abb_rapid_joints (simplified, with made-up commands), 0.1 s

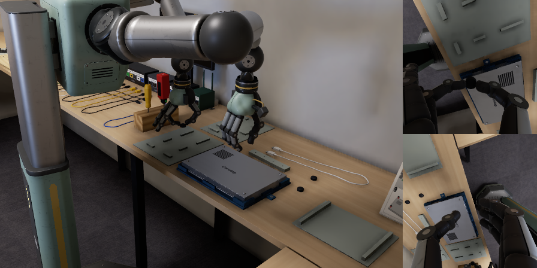R joints 139 78 -138 134 -84 6 -37, 356 -379 1032, 0 -1 -100, -100 0 0, 36, tips 0 -28 145, 23 26 146, 0 26 147, -23 26 147. L joints 100 7 -116 117 -64 -3 4, 370 5 926, 1 1 -100, 98 -22 1, 16, tips 0 19 129, 23 -95 135, 0 -14 130, -23 -95 135. Torso joints 801. Base. Camera -277 -1212 1532, 47 78 -42, 86 -50 2
T_ROB_R: MoveAbsJ [138.8,77.7,-138.2,134.3,-83.8,6.2,-37.0], v10, fine, tool0;
T_ROB_R: g_MoveTo 35.5;
T_ROB_R: Set_thumb [0.0,-27.5,144.9];
T_ROB_R: Set_index [23.0,26.0,146.5];
T_ROB_R: Set_middle [0.0,25.7,146.9];
T_ROB_R: Set_ring [-23.0,26.0,146.9];
T_ROB_L: MoveAbsJ [100.0,7.5,-115.9,117.3,-64.0,-2.5,4.4], v10, fine, tool0;
T_ROB_L: g_MoveTo 15.8;
T_ROB_L: Set_thumb [0.0,19.4,128.8];
T_ROB_L: Set_index [23.0,-95.1,135.2];
T_ROB_L: Set_middle [0.0,-14.1,130.4];
T_ROB_L: Set_ring [-23.0,-94.9,135.3];
Set_torso [801.4];
Set_base [0.0,0.0,0.0];

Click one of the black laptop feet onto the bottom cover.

T_ROB_R: MoveAbsJ [138.8,77.7,-138.2,134.3,-83.8,6.3,-36.9], v10, fine, tool0;
T_ROB_R: g_MoveTo 35.0;
T_ROB_R: Set_thumb [0.0,-27.7,144.7];
T_ROB_R: Set_index [23.0,25.7,146.4];
T_ROB_R: Set_middle [0.0,25.4,146.9];
T_ROB_R: Set_ring [-23.0,25.9,146.9];
T_ROB_L: MoveAbsJ [95.0,0.9,-117.3,111.0,-63.0,-5.4,5.0], v300, fine, tool0;
T_ROB_L: g_MoveTo 12.1;
T_ROB_L: Set_thumb [0.0,17.5,127.8];
T_ROB_L: Set_index [23.0,-95.0,135.0];
T_ROB_L: Set_middle [0.0,-12.9,129.8];
T_ROB_L: Set_ring [-23.0,-94.8,135.3];
Set_base [0.0,-0.1,0.0];
